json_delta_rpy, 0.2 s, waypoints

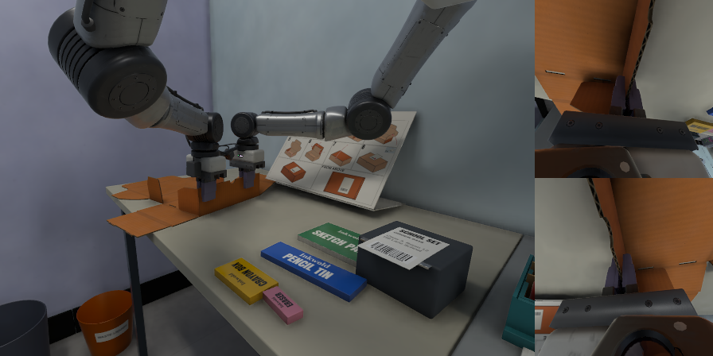R 534 -139 54, 0 0 -100, 99 15 0, 3. L 510 14 52, 1 0 -100, -99 -15 -1, 3. Base. Camera -85 368 260, 70 -67 -23, -69 -72 1

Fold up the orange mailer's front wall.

{"right": {"position": {"x": -0.8, "y": -6.9, "z": 1.0}, "rotation": {"roll": -0.9, "pitch": 0.5, "yaw": 0.1}, "grip": 0.00}, "left": {"position": {"x": -7.0, "y": -5.6, "z": -2.0}, "rotation": {"roll": -0.3, "pitch": 0.4, "yaw": 0.0}, "grip": 0.00}, "base": {"forward": -0.1, "left": 0.0, "turn_left": 0.0}}
